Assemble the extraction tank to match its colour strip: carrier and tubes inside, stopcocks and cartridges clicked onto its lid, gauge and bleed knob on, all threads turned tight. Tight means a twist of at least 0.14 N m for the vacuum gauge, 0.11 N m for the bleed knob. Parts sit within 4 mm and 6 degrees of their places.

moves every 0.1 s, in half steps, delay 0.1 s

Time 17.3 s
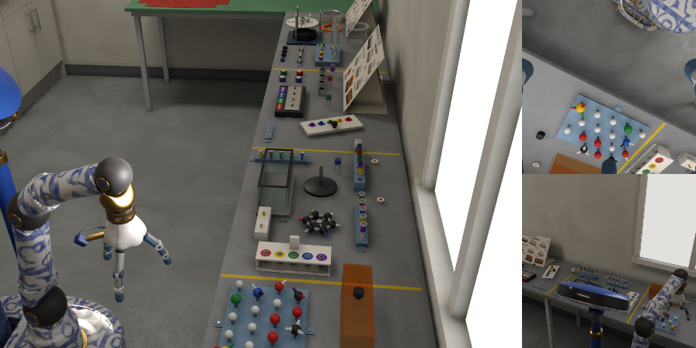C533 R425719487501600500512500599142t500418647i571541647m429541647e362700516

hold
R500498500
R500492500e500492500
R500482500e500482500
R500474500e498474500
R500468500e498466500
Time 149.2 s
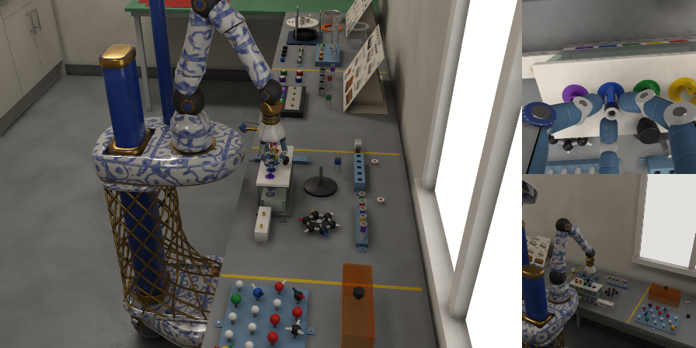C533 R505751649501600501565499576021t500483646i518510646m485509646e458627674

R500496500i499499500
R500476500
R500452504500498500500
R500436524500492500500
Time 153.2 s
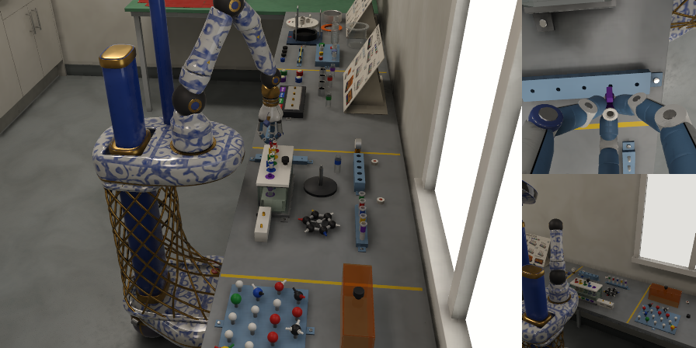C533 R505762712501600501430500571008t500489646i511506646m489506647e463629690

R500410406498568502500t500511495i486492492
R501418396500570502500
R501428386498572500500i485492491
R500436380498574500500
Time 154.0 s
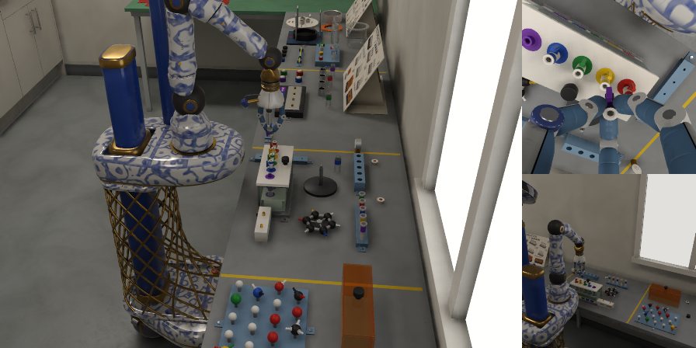C533 R505731667501600501521499598008t500489647i511506647m490506647e437624675

R503502383496554500500
R502532404496536500500
R499548442498520500500
R500548474498508500500
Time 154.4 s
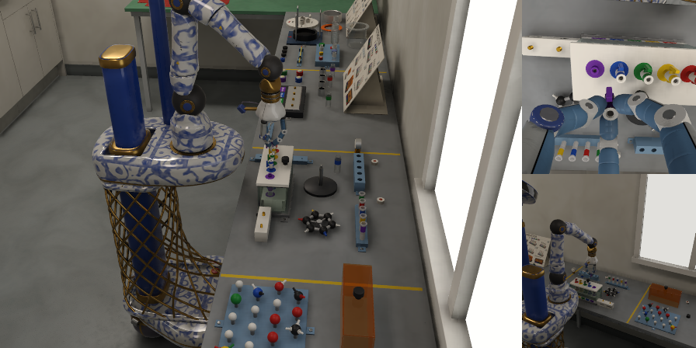C533 R504731643500600501557499582008t500489647i511506647m490506647e443625673

R499530492
hold
R500500498t500509495i488493493m512494493
Rt500507496i490494494m510495494
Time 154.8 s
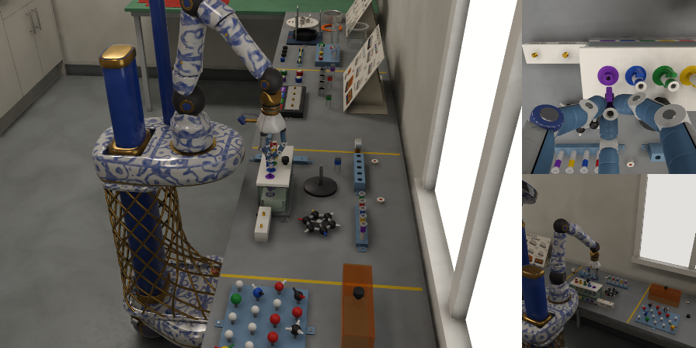C533 R504738640500600501560499580008t500489647i511506647m490506647e450625673

R500502500500502498500m510495495
R496508500500506494500i489494494
R494516498499510490500m509495495
R494520497501508492500
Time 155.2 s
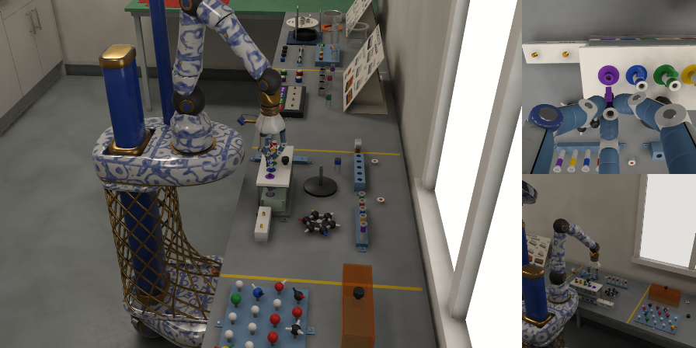C533 R504739639503600500562498578008t500489646i512506647m490506647e448625673

R498520498
R500526500
R500532500
R500526500
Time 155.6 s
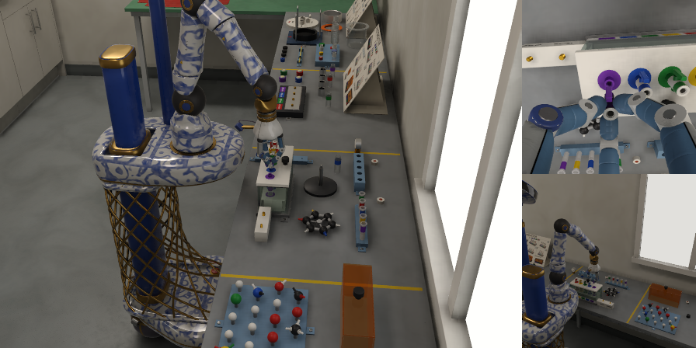C533 R504744639506600501564496577008t500489646i512506647m490506647e451625672

R500518500
R500512500
R500508500
R500508500
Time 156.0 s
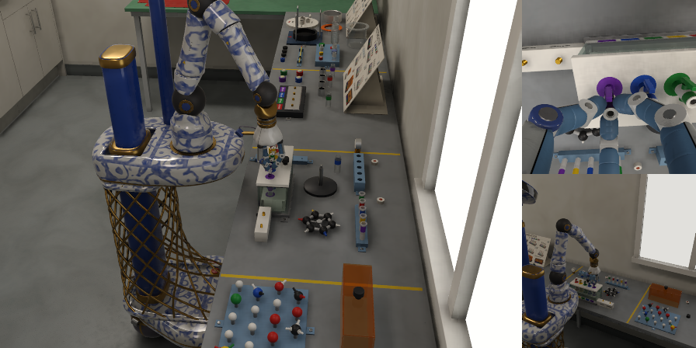C533 R504749639506600501564496577008t500489646i512506647m490506647e456626672

R500506500
R500504500
hold
hold
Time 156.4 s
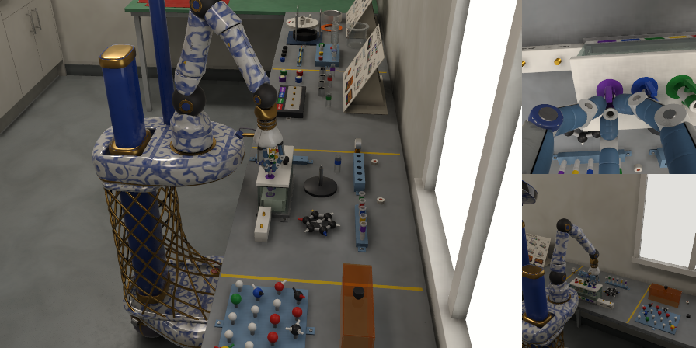C533 R504750639506600501564496577008t500489646i512506647m490506647e457627672

hold
R500504500
R500510500
R500512500
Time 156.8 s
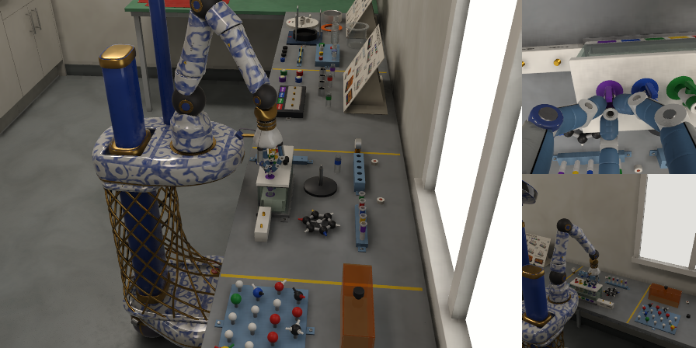C533 R503751639506600501564496577008t500489646i512506647m490506647e457627672

R500512500
R500516500t501508497i487494494m511493494
R500520500t501509496i487493493m512492493
R500522500t500510495i486492492m514492492
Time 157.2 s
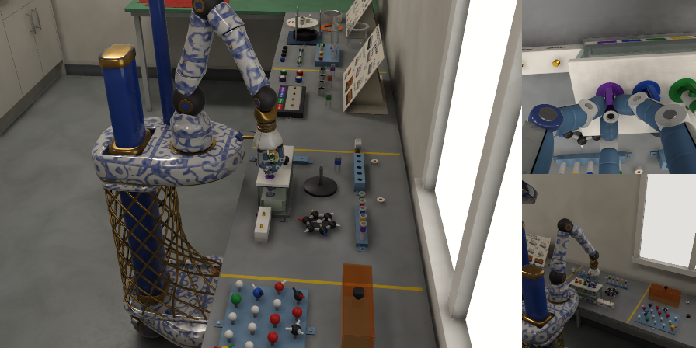C533 R504752639506600501564496577007t500490646i511506646m490506646e459627671

R502524500
hold
hold
R500512502
R500500502
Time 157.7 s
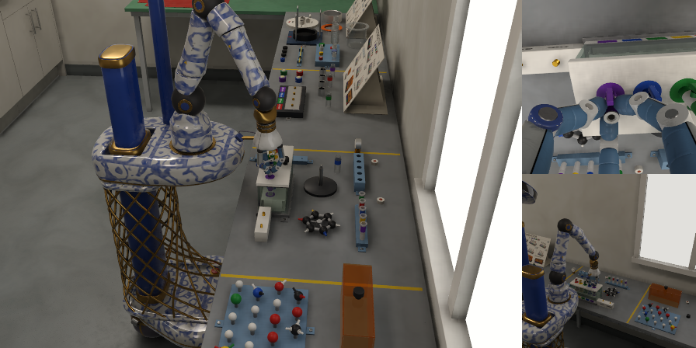C533 R504752639507600500564495577007t500490645i512507645m491505645e459627671

R502496502
R502492500
Rt500508496i488493494m511494493
Rt500507497i489493495m510495494
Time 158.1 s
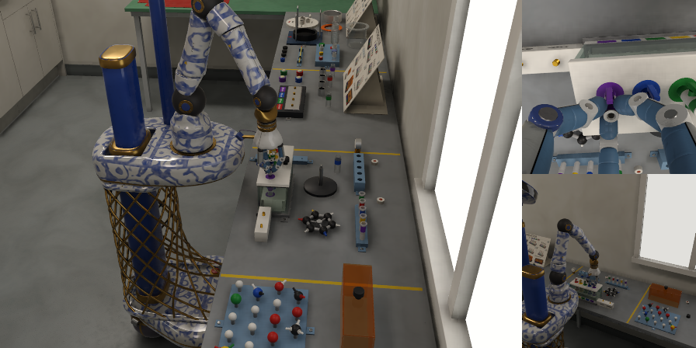C533 R504751639506600501564496577007t500490646i511507646m490505646e458627671

Rt500508496i487492493m511494493
Rt500510495i486491492m513494492
Rt500508496i488493494m511495494
Rt500503499i496498498m504498498
Rt500499500i500501500m500501500
Rt500499500i501501500m499501500
Rt500498499i501501499m499501499
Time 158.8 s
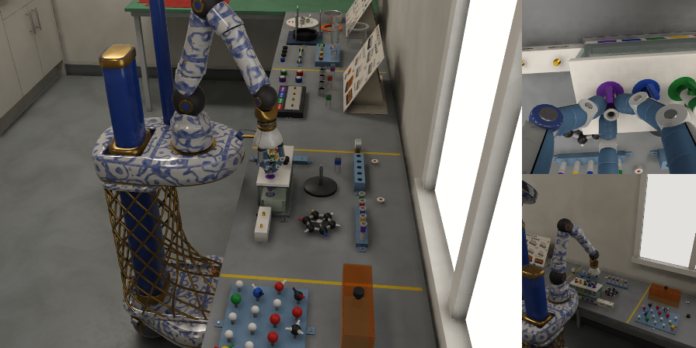C533 R504751639506600501564496577011t500488647i513508647m488506647e458627671

Rt500498499i502501499m499501499
Rt500494500i505503500m495503500
Rt500493501i505503500m494504500
Rt500494501i503502500
hold
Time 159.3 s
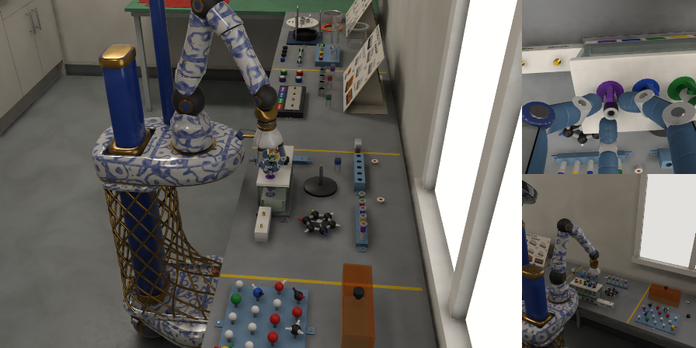C533 R504751639506600501564496577021t500482646i517510647m484508647e458627671

R500496500
R500474500m500501500
R504452500
R530444496
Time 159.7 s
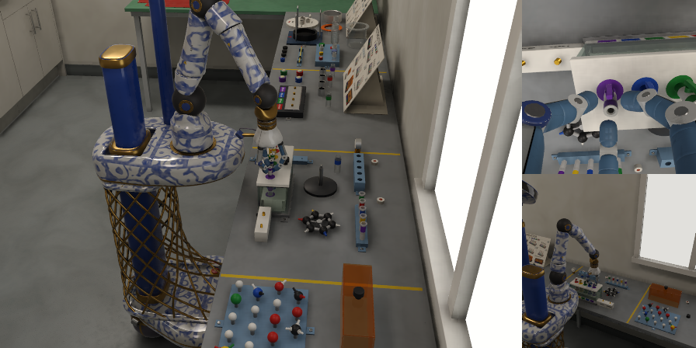C533 R504747639506600501564496577026t500479647i518511646m482510646e453626672

R561448487
R595474480498498502500e571516506
R618502476498498502500
R628522475500498502500
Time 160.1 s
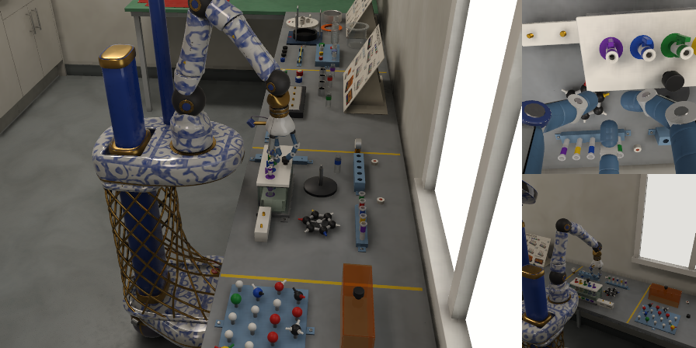C533 R516738636505600500564497577026t500479647i518511646m482511646e459627673

R626530476500496502500
R624532474
R626534474500498500500
R624536476500496502500
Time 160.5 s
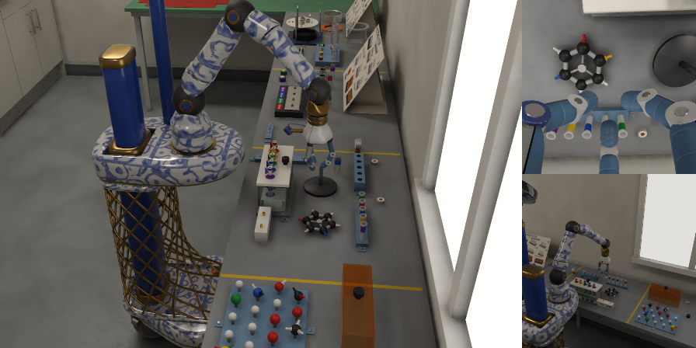C533 R544744631502600500562498578026t500479647i518511646m482511646e485639670

R622542474
R610556477498498500500
R593566480
R559564487e545580484
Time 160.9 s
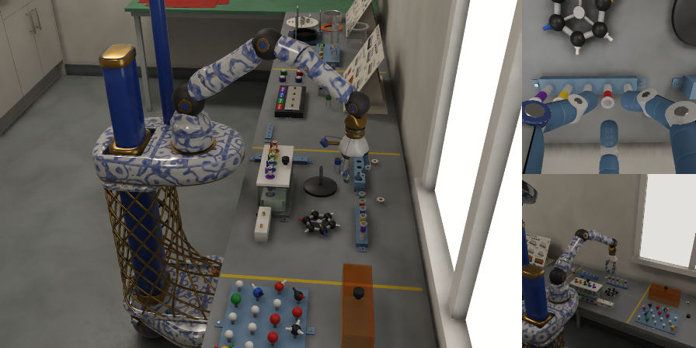C533 R570753625499600500560500580026t500479647i518511646m482511646e505660664

R526552494
R508528497
hold
hold
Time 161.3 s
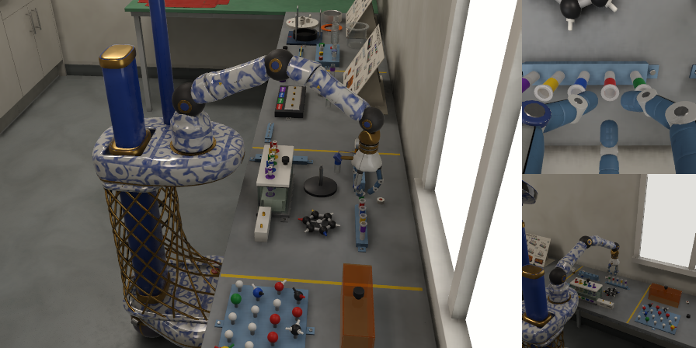C533 R578763624500600500560500580026t500479647i518511646m482511646e512673661

hold
R500516502t500497500i502501500m498501500
R502532502t500496500i503501500m497502500
R502538502
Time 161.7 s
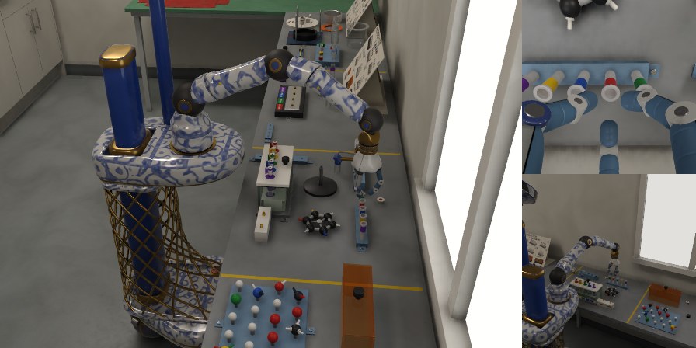C533 R578765624500600500560500580027t500479647i519511646m482511646e512673661

R500538500
R498536500
R500528500
R500516500
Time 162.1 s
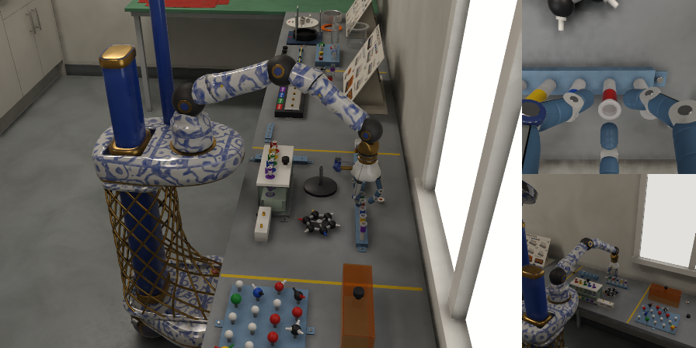C533 R578773624500600500560500580033t500475647i521512646m479512647e514677660

hold
hold
hold
R500500502t500505500i496498500m504497500
R500500502502498500500
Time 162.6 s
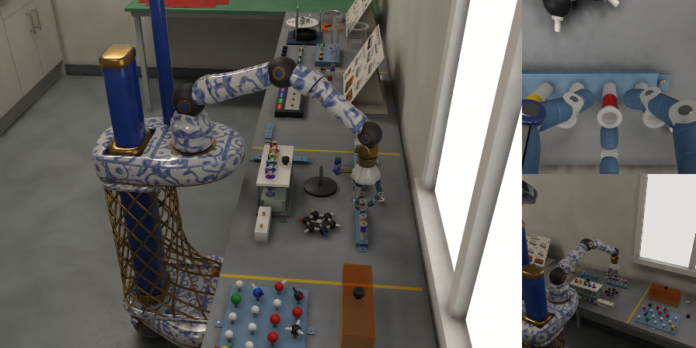C533 R578775624500600500560500580033t500476647i521512646m479512647e514678660

Rt500505500i496498500m504497500
R498500498500500500500t500505500i496498500m504498500
Rt500505500i496498500m504498500
Rt500505500i496498500m505498500
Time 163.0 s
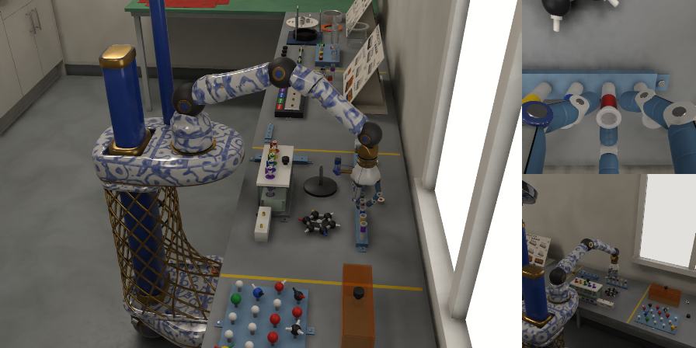C533 R578776624500600500560500580022t500482647i517510647m483509647e514678660

Rt500505500i496497500m505497500
Rt500505500i496497500m505497500
Rt500501499i499499499m501499499
Rt500505497i494497496m506496496
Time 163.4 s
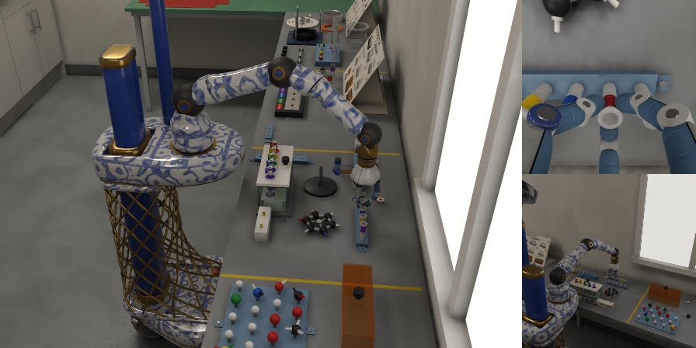C533 R578775624500600500560500580013t500487647i513507647m488507647e514678660

Rt500509495i489494493m511493493
R500496500t500511494i486492492m514492492
R500476500
R496450504t500510495
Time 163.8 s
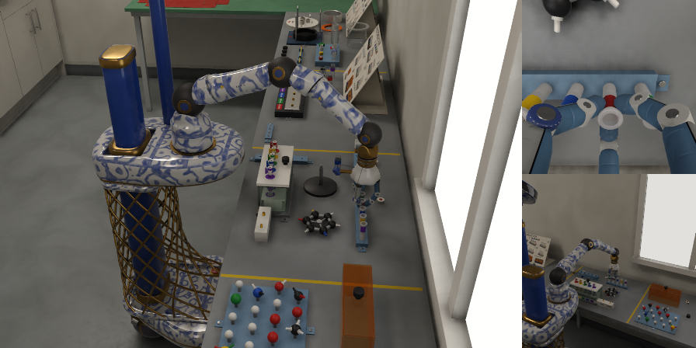C533 R578775624500600500560500580010t500488646i512507646m489506646e514678660

R481424516500498500500
R464406527500494500500m512494493
R443406543500486502500e449406542
R428418556500482502500
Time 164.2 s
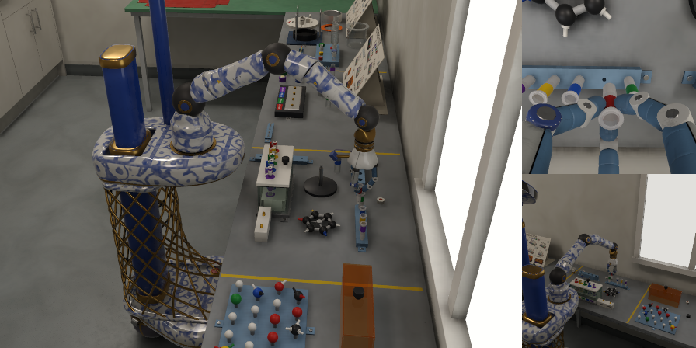C533 R574760627501600500558499581010t500488646i512507646m489506646e508665664

R417430565500480502500
R411438569500478502500
R408444572500478502500
R406448572500478504500
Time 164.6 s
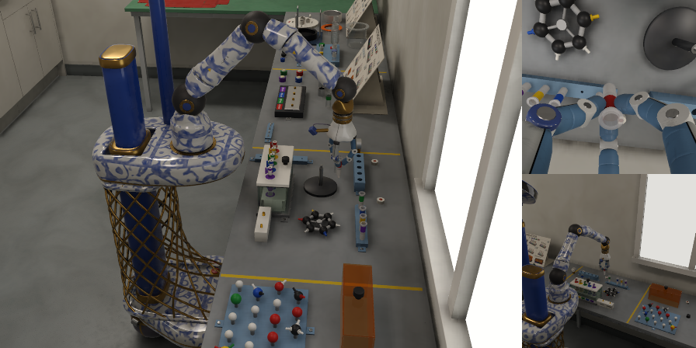C533 R557744641501600500545500589010t500488646i512507646m489506646e492644674

R408450572500476504500
R408450574500476502500
R406450574502478502500
R406452572502478504500
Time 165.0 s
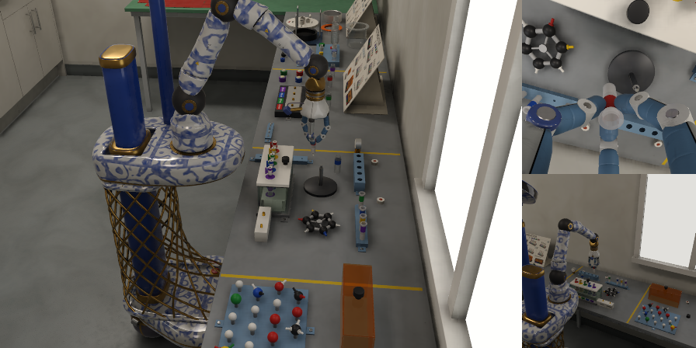C533 R535731659502600500527500596010t500488646i512507646m489506646e462628678

R408456572500480504500
R410466572500482502500m513495493
R421494561500488502500
R439524545500492504500
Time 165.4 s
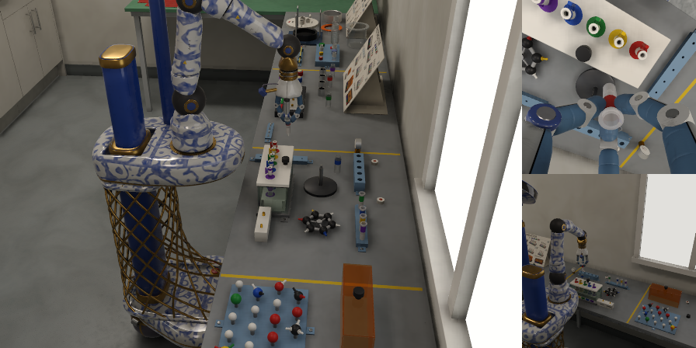C533 R517723673502600500515500599010t500488646i513507646m489506646e443624676

R466540527
R489542511
R498526502
hold
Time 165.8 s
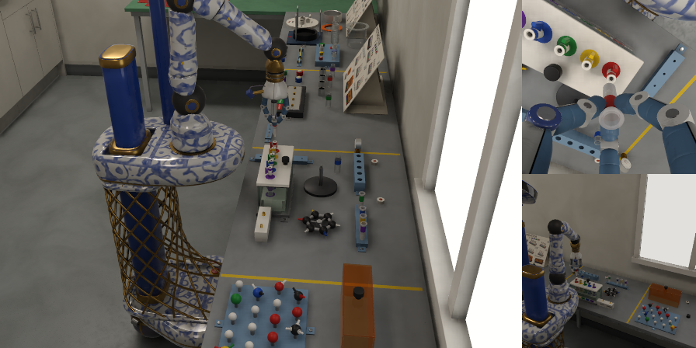C533 R509731680500600500511500599010t500488646i513507646m490507646e440624676

hold
hold
R502504500504500502500
R502508500506500503500
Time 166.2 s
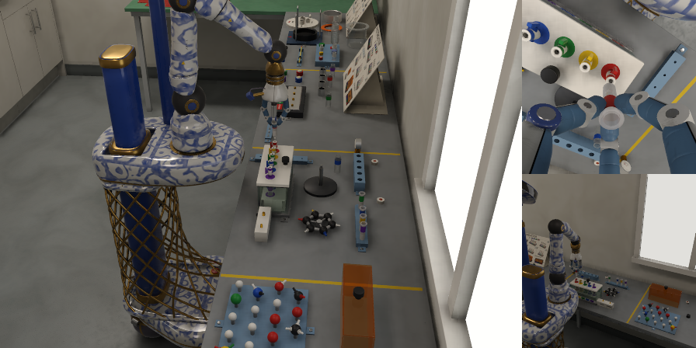C533 R509732680500600500511500599010t500488646i513507646m490507646e441624676

R502508500
R500508500500500502500
R500508500
R500506500
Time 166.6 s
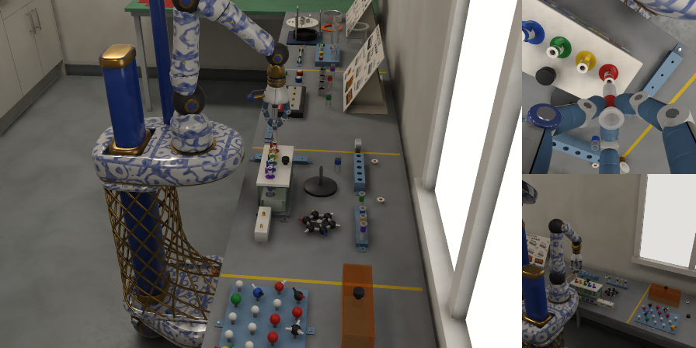C533 R509733680498600503511498599010t500488646i513507646m490507646e443624677

R500506500
R500508500
R500508500
R500508500
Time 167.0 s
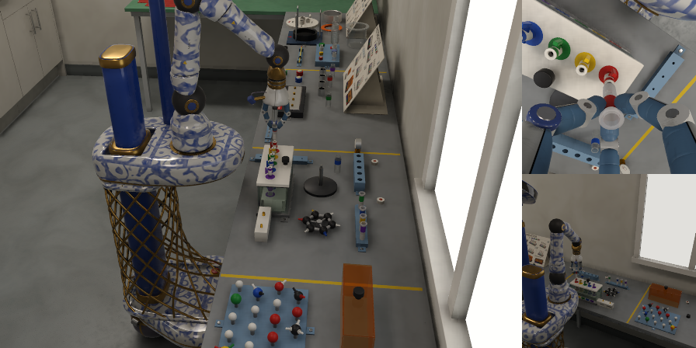C533 R509735680498600503511498599010t500488646i513507646m490507646e445624677

hold
hold
hold
R500508500t501513493i479490487m518491489
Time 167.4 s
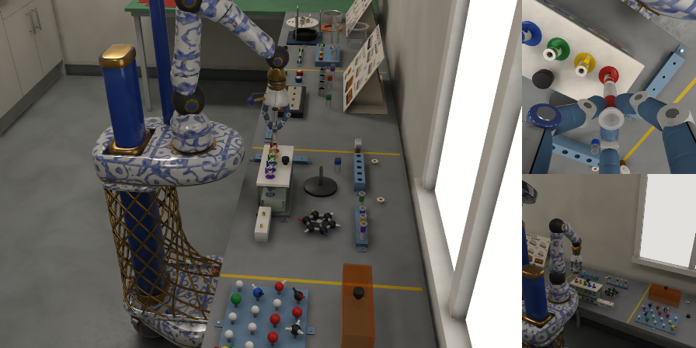C533 R509736680498600503512498599010t500488646i513507646m490507646e445624677

R500512502t501515492i478489486m519490488
R500514502t501515492
R500516502t501514492
R500518500t501514493m520490488
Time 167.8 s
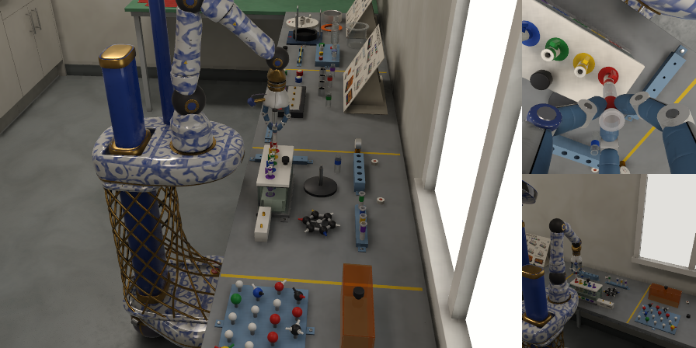C533 R509737680498600503512498599009t500489645i512507646m490506645e446624678

R500518500t501514492
R500518500t501514493
R500518500t500515492i479488487m519489487
R500518500
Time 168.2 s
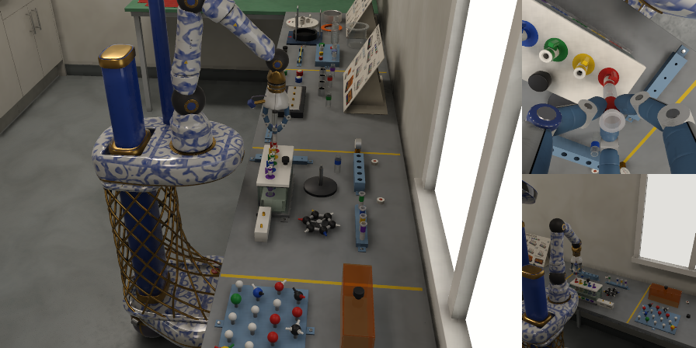C533 R509738680498600503512498599008t500489645i513507646m490506645e447625678

hold
hold
R500508500t500514493i480489488m517490489
R500500500t500512494i482490490m515491491
R500496500t500511494i483490490m514492492
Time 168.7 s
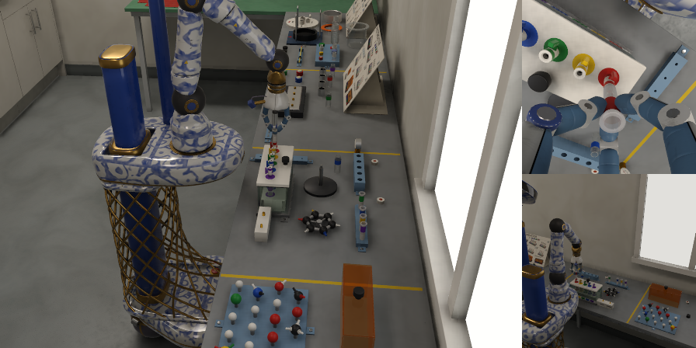C533 R509738680498600503512498599008t500489645i513507646m491505644e447625678

R500494500t500511494i484491491
R500494500m513493492
Rt500510495i485491492
Ri485492492m513493493
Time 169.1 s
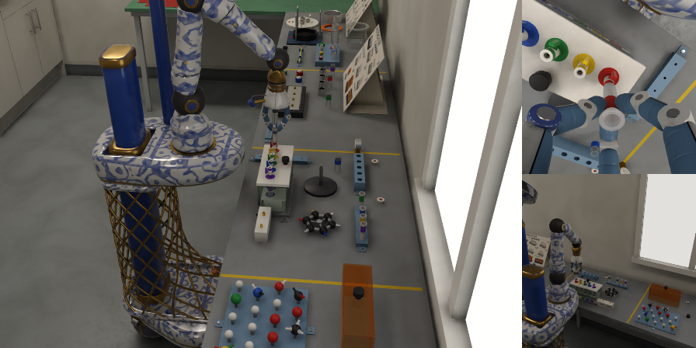C533 R509738680498600502512498599009t500489646i513507646m490506645e446625678

Rm512493493
Rt500508496i489494494m509495495
Rt500503499i496498498m503498498
Rt500499500i501500500m499500500
Rt500499500i501500500m499501500
Rt500498500i501501500m499501500
Rt500498499i502501499m499501499
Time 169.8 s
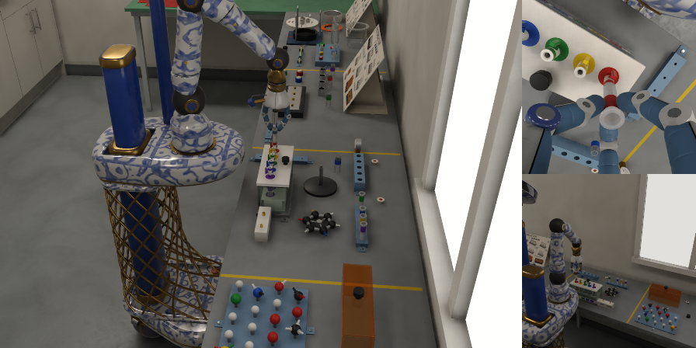C533 R509737680498600503511498599013t500487646i515508647m488507646e446625678

Rt500494500i504503500m495503500
Rt500492500i505503500m493504500
Ri503502500m494504501
hold
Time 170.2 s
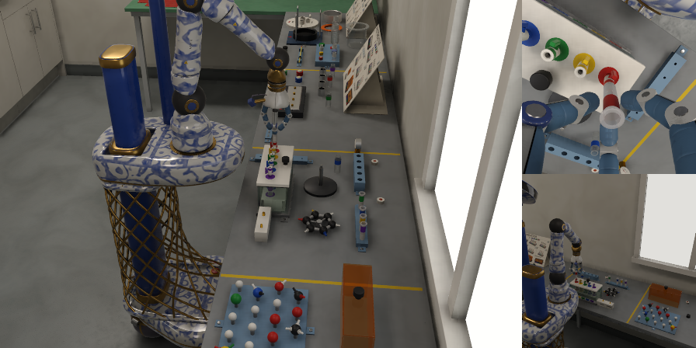C533 R509737680498600503511498599025t500480646i519511647m483510646e446625678

R500496500t500498500m498501501
R500478500
R502456498
R509434489
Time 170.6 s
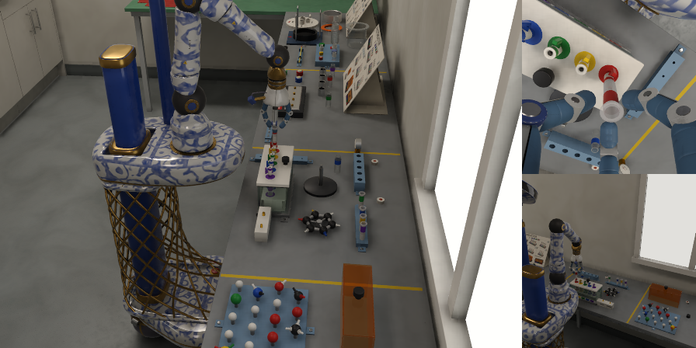C533 R509734680498600503511498599029t500477646i520511646m481511647e445624677

R524426474500502500500
R546452448500506502500
R568484426500510502500
R579512415498514500500
